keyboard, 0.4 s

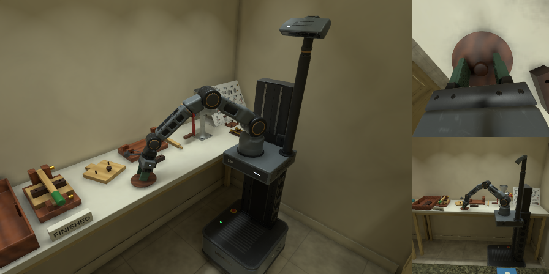R -305 709 991, -34 93 -16, -42 0 91, 48. Base. Camera 745, 1 44 90, 100 -2 0

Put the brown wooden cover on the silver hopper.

> x40
